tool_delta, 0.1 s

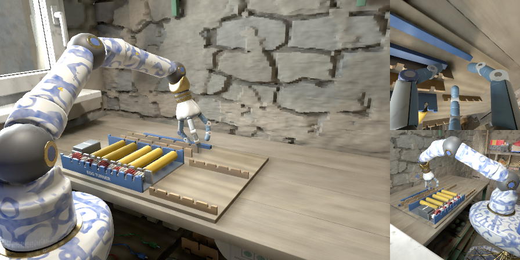R 0 381 1003, 29 94 -16, 82 -33 -47, 56, tips 0 -36 146, 32 18 147, -31 18 147. Base. Camera 433, -1 32 95, 100 3 0

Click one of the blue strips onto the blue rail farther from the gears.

R498543516499500500501t500499500i500501500m500500500 B500500500
